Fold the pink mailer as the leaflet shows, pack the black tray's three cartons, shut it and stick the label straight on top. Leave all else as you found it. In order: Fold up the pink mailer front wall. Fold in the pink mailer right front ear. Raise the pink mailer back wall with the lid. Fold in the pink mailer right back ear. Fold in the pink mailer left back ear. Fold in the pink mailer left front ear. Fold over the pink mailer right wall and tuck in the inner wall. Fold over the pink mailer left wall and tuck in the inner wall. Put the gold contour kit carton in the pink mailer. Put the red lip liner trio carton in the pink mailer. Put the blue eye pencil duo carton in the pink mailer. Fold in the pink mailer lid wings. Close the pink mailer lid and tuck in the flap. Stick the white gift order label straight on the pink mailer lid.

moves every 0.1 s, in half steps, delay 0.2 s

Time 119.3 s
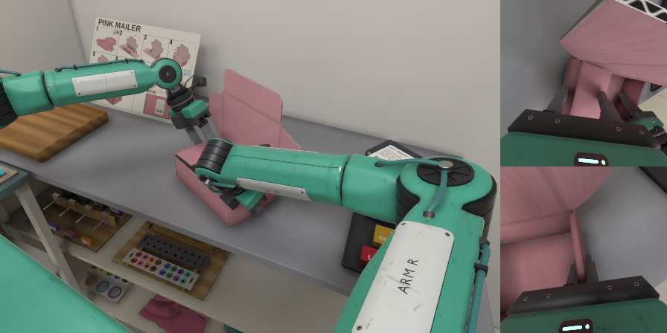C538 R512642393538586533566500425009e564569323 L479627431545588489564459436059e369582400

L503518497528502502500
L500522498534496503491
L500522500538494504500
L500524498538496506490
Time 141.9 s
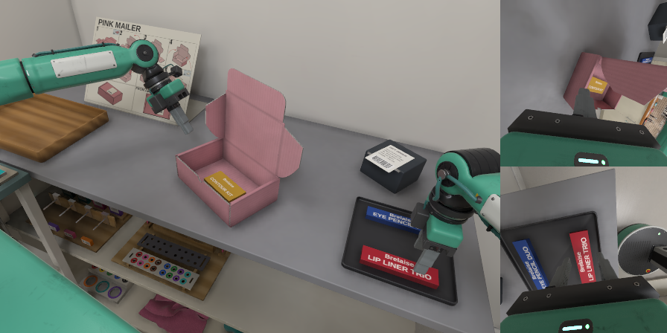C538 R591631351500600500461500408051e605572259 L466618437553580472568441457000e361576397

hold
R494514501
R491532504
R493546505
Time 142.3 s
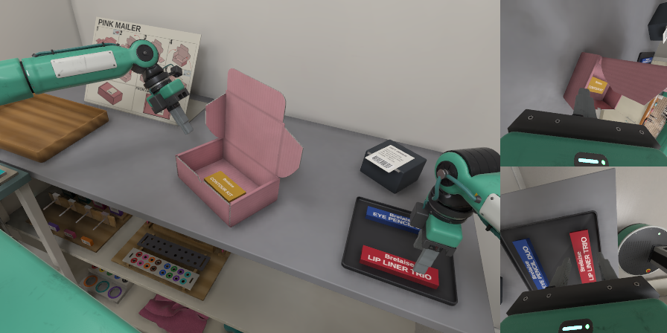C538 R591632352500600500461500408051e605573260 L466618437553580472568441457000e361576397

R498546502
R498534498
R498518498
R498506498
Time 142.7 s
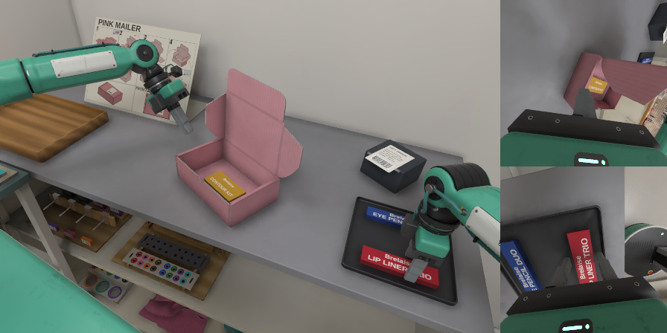C538 R590641353500600500461500408051e604576261 L466618437553580472568441457000e361576397

hold
hold
R498498498500500500493
hold
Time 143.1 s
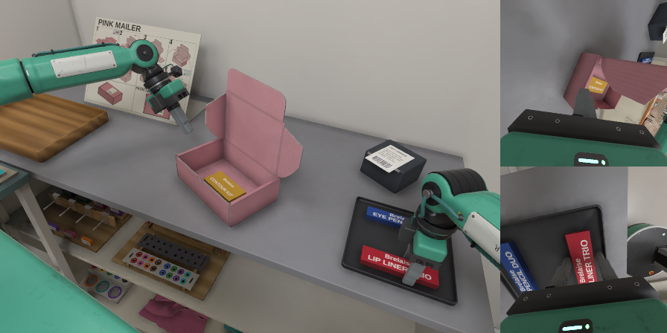C538 R590642353500600500461500408051e604577261 L466618437553580472568441457000e361576397

R500498500500500500493
R500498500
R498498498500500500493
R498498498
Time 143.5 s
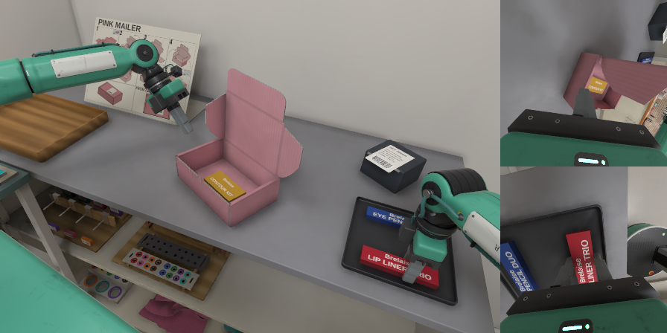C538 R590642353500600500461500408039e604577261 L466618437553580472568441457000e361576397

R500498498500500500493
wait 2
R498498498
hold
R494474499
R483432503
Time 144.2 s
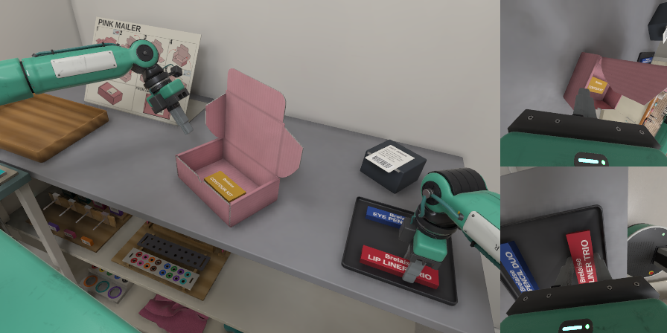C538 R590642353500600500461500408038e604577261 L466618437553580472568441457000e361576397

R465406511e496460518 Le504502501
R443406516
R424422522500502500500
R410440528500508500500
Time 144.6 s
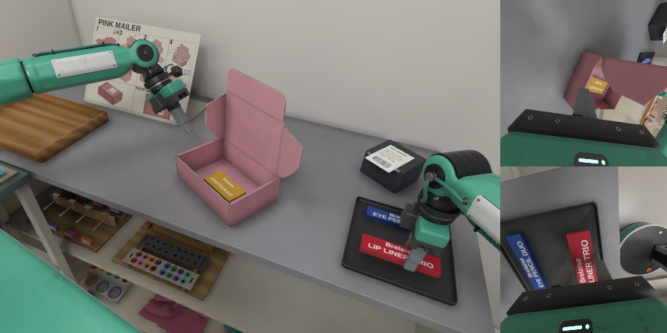C538 R585629354500600500461500408038e604570264 L466618437553580472568441457000e361576397

R402458530500514500500 L500498498
R395476531500522500500
R391490530500526500500e473486570
R391496530500528500500
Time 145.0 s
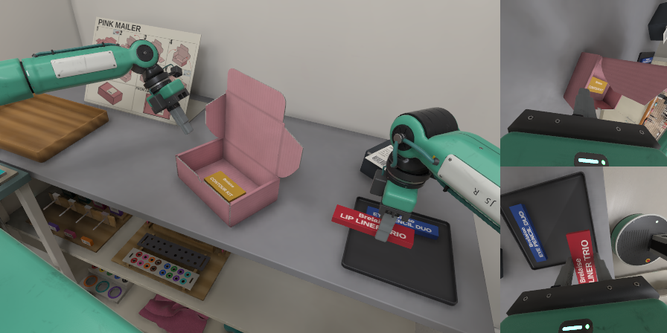C538 R566618360501600500455500411038e600566276 L466618437553580472568441457000e361576397

R391498530502528500500
R391498530502528502500
R393498532502528500500
R394498537500526500500
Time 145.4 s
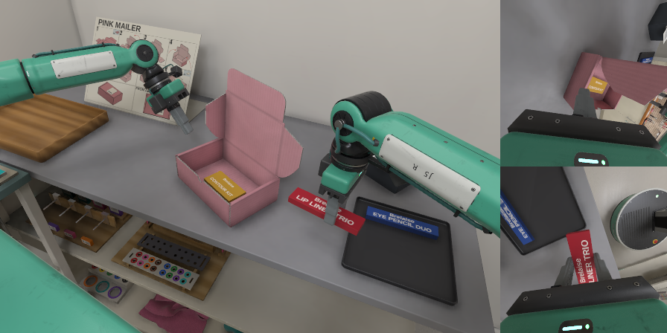C538 R543617367501600500438500422038e593564291 L466618437553580472568440457000e361577397

R402498546500520500500e440490581
R411500561502514500500
R419500573502508500500
R423502582
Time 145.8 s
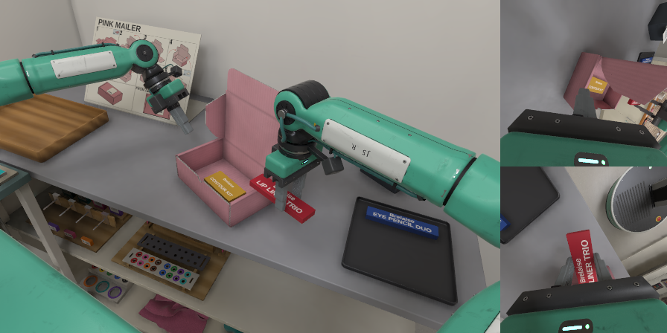C538 R522617376501600499425500433038e580562308 L466618437553580472568441457000e361577397

R429500585
R431500585
R434514580
R440536571
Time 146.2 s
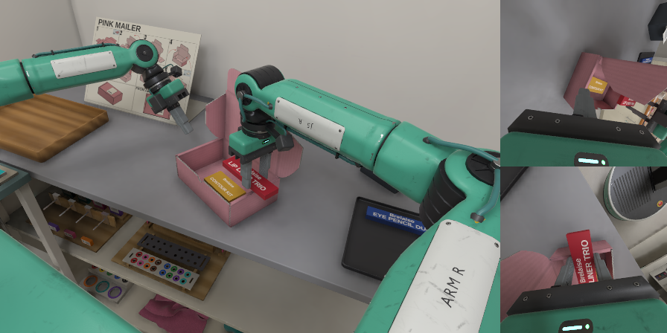C538 R506618394500600499424500435038e562563324 L466618437553580472568440457000e361577397

R458566552
R480592528
R496590509
R502560498
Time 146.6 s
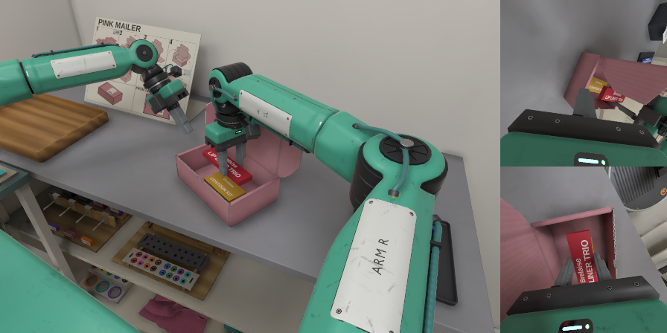C538 R494628407501600499424500435038e549570332 L465618437553580472568440457000e361577397

R503528497
hold
R501502496
hold
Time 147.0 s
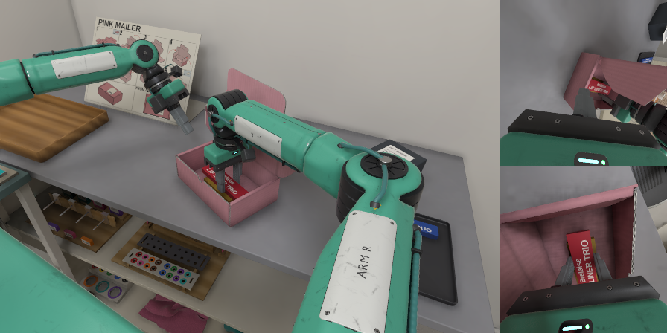C538 R494639408500600500424500435038e548575332 L466618437553580472568441457000e361577397

hold
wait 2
R503498497
hold
hold
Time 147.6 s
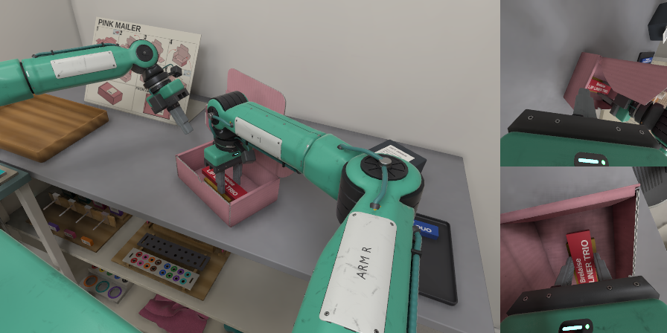C538 R494639408500600500424500435038e549575332 L466618437553580472568440457000e361577397

hold
R500498498500500500515
hold
hold
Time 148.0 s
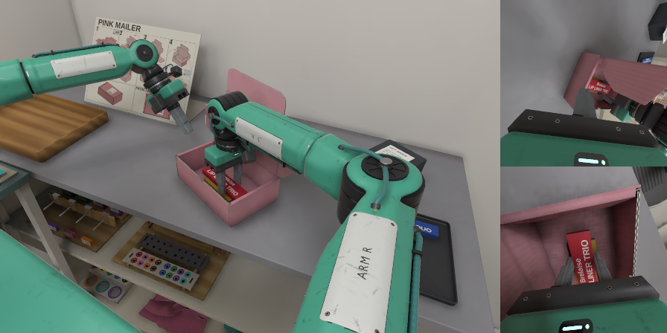C538 R495639408500600500424500435040e549575332 L466618437553580472568440457000e361577397

hold
R501494496
R501472496
R500446498
R500432498
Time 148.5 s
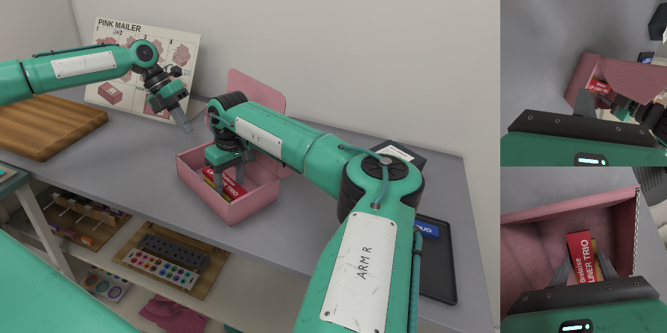C538 R495637408500600500424500435053e549574332 L466618437553580472568440457000e361577397

R504432491500500500493
R522436464
R543442434500500500493
R562462413500500500495
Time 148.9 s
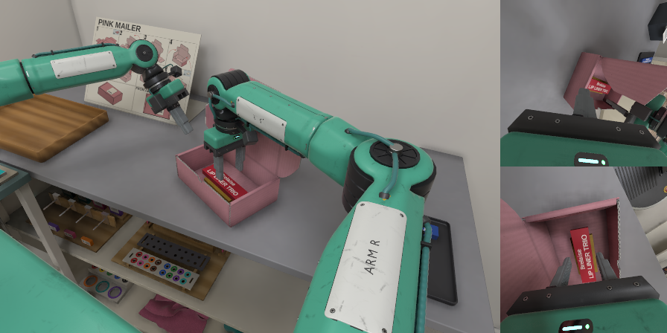C538 R496624405500600500424500435046e552567330 L465618437553580472568440457000e361577397

R569484406
R573496407
R577498410
R584500422498496500500
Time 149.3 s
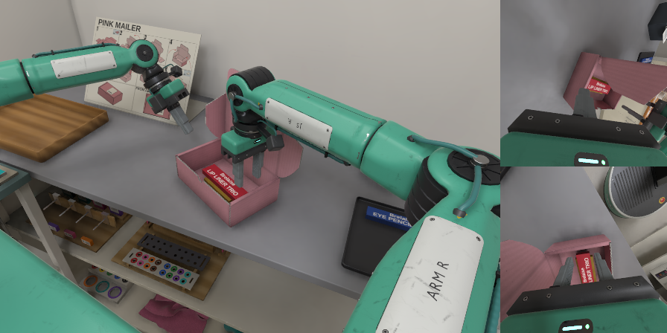C538 R509619387500600501424501435041e571564317 L466618437553580472568440457000e361577397

R595502441498492500500e567500426
R606504472498488502500
R613506498500484502500
R614506512500482500500
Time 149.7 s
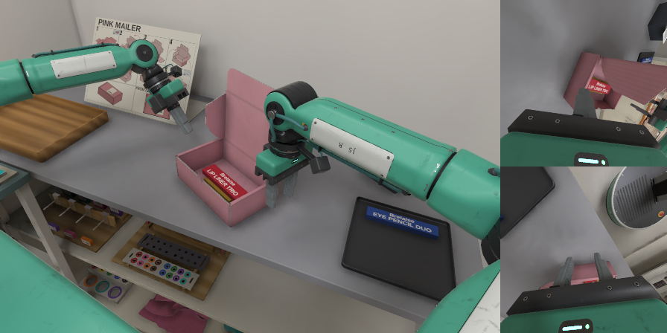C538 R528619376500600500427500431041e585564302 L466618437553580472568440457000e361577397

R613506516500480500500
R613504516500480500500
R613506516500482500500
R613506518500482498500
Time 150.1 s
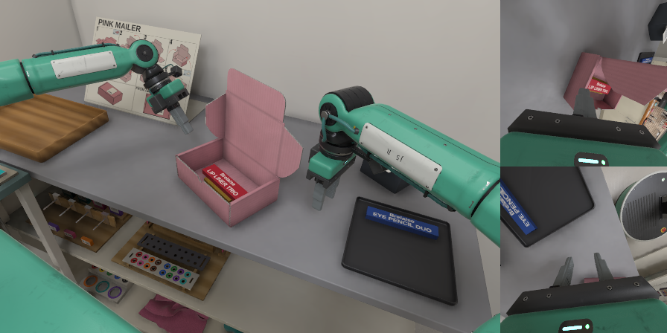C538 R552621379500600500438500422041e591566294 L466618437553580472568440457000e361577397

R613506518500482498500
R613504518500480498500
R611504516500480500500
R612506514500482500500
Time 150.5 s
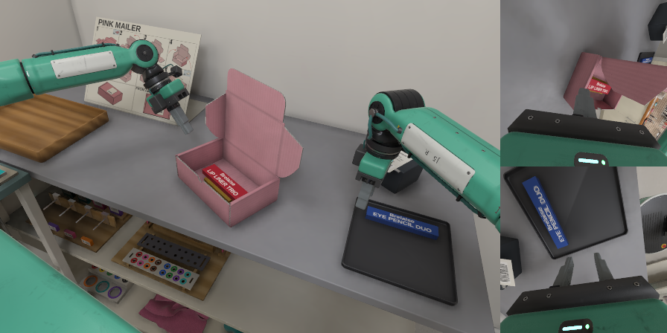C538 R576622384500600500449500414041e593568292 L466618437553580472568441457000e361577397

R609514509502482498500
R596534490502486498500
R580550470500492498500
R549536474
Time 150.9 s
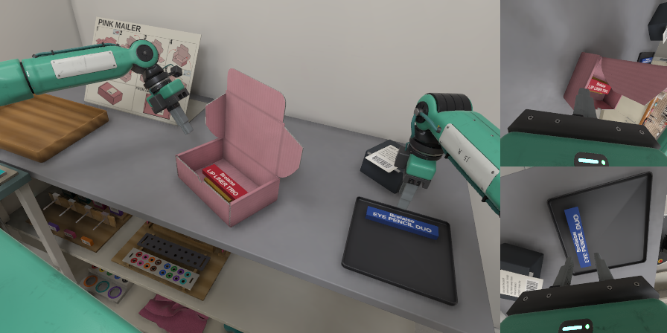C538 R598626385500600500460500408041e593571292 L466618437553580472568440457000e361577397

R517512487
hold
hold
hold
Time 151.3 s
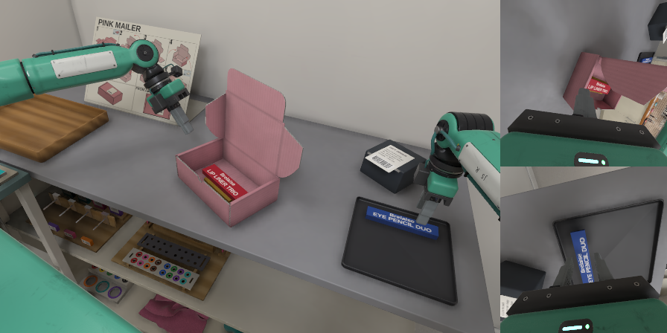C538 R604631382500600500461500408041e594573289 L466618437553580472568441457000e361577397

hold
hold
R498498500
hold
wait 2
